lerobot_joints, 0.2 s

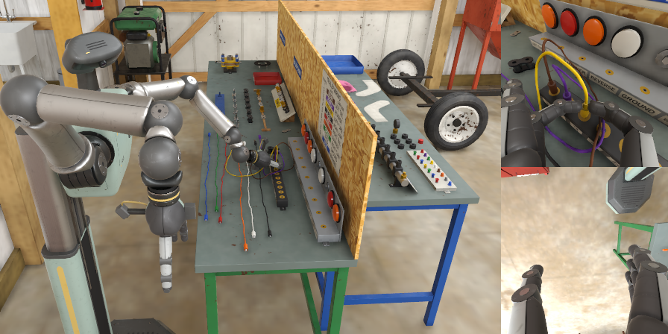R joints 7 143 -18 94 -77 52 -2, 340 -592 435, 0 0 -100, 0 100 0, 126, tips 0 -75 145, 23 74 147, 0 74 147, -23 74 147. L joints 85 53 -124 91 -19 -60 -127, 688 461 68, 73 50 -47, 57 -82 1, 7, tips 0 14 129, 23 -94 137, 0 -11 130, -23 -92 138. Torso joints 823. Base. Camera 460 -1316 1057, 5 87 -49, 100 -6 0
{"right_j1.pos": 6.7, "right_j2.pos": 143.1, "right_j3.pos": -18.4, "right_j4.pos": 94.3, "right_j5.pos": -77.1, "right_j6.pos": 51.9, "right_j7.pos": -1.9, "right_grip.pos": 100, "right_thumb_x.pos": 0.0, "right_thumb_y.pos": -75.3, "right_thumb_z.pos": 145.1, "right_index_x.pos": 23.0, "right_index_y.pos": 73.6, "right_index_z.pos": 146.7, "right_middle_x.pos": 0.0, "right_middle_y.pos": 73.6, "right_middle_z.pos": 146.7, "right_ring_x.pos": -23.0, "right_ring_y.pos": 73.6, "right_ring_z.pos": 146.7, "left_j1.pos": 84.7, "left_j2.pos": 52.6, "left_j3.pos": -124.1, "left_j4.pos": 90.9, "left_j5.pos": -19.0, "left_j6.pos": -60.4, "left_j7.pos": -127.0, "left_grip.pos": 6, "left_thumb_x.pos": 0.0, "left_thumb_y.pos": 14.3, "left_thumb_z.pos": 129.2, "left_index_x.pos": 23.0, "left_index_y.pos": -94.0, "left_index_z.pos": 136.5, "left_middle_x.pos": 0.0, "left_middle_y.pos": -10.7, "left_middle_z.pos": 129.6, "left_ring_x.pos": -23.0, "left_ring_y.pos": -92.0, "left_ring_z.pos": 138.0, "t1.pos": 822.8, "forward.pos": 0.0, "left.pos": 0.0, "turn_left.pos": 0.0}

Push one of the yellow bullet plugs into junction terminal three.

{"right_j1.pos": 6.6, "right_j2.pos": 143.1, "right_j3.pos": -18.3, "right_j4.pos": 94.2, "right_j5.pos": -77.1, "right_j6.pos": 51.9, "right_j7.pos": -1.9, "right_grip.pos": 100, "right_thumb_x.pos": 0.0, "right_thumb_y.pos": -75.3, "right_thumb_z.pos": 145.1, "right_index_x.pos": 23.0, "right_index_y.pos": 73.6, "right_index_z.pos": 146.8, "right_middle_x.pos": 0.0, "right_middle_y.pos": 73.6, "right_middle_z.pos": 146.8, "right_ring_x.pos": -23.0, "right_ring_y.pos": 73.6, "right_ring_z.pos": 146.8, "left_j1.pos": 84.5, "left_j2.pos": 52.4, "left_j3.pos": -124.4, "left_j4.pos": 90.8, "left_j5.pos": -18.6, "left_j6.pos": -60.4, "left_j7.pos": -127.0, "left_grip.pos": 0, "left_thumb_x.pos": 0.0, "left_thumb_y.pos": 6.8, "left_thumb_z.pos": 124.7, "left_index_x.pos": 23.0, "left_index_y.pos": -89.4, "left_index_z.pos": 139.4, "left_middle_x.pos": 0.0, "left_middle_y.pos": -0.7, "left_middle_z.pos": 124.6, "left_ring_x.pos": -23.0, "left_ring_y.pos": -89.9, "left_ring_z.pos": 139.8, "t1.pos": 822.6, "forward.pos": 0.0, "left.pos": 0.2, "turn_left.pos": 0.0}
